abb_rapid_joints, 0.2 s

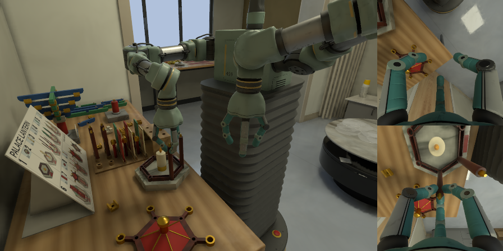R joints 89 12 -96 98 -124 101 96, 454 14 159, 0 0 -100, -76 65 0, 9, tips 0 -13 145, 10 6 146, -10 6 146. L joints 126 50 -129 132 -102 81 -154, 367 244 240, 0 0 -100, -92 39 0, 62, tips 0 39 147, 33 -20 147, -34 -19 147. Torso joints 375. Base. Camera 799 552 532, -57 -71 -41, -78 63 -2
T_ROB_R: MoveAbsJ [88.7,11.7,-96.1,98.1,-123.6,100.8,96.2], vmax, fine, tool0;
T_ROB_R: g_MoveTo 8.6;
T_ROB_R: Set_thumb [0.0,-13.0,145.0];
T_ROB_R: Set_index [9.9,6.4,145.6];
T_ROB_R: Set_middle [-10.3,6.4,145.5];
T_ROB_L: MoveAbsJ [126.3,50.1,-128.7,131.8,-101.9,81.0,-154.1], vmax, fine, tool0;
T_ROB_L: g_MoveTo 61.8;
T_ROB_L: Set_thumb [0.0,38.6,146.8];
T_ROB_L: Set_index [33.4,-19.9,146.6];
T_ROB_L: Set_middle [-34.1,-19.1,146.6];
Set_torso [375.3];
Set_base [0.0,0.0,0.0];

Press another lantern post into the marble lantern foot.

T_ROB_R: MoveAbsJ [89.2,11.9,-95.9,98.5,-123.3,101.3,96.3], vmax, fine, tool0;
T_ROB_R: g_MoveTo 29.3;
T_ROB_R: Set_thumb [0.0,14.4,126.2];
T_ROB_R: Set_index [-23.1,-13.7,114.5];
T_ROB_R: Set_middle [22.8,-13.6,114.5];
T_ROB_L: MoveAbsJ [126.4,50.1,-128.6,132.1,-101.9,81.1,-154.0], vmax, fine, tool0;
T_ROB_L: g_MoveTo 62.1;
T_ROB_L: Set_thumb [0.0,38.6,146.9];
T_ROB_L: Set_index [33.0,-20.1,146.9];
T_ROB_L: Set_middle [-34.6,-18.7,146.8];
Set_base [0.1,0.0,0.0];
